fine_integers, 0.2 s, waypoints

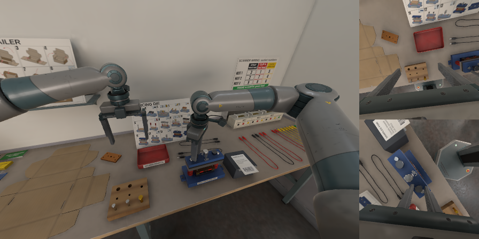R 512 -189 956, 0 0 -100, -75 67 0, 36. L 586 89 1047, 0 0 -100, 0 -100 0, 128. Base. Camera 144 -22 1376, 84 -20 -50, -24 -97 0
51175,-18872,95624,12826,-28675,-40,3645,58612,8905,104672,-31399,-25,35,12800,0,0,0

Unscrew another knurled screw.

51185,-19091,97745,-1520,-31365,-12,3645,58598,8867,104689,-31405,-24,16,12800,-4,14,4
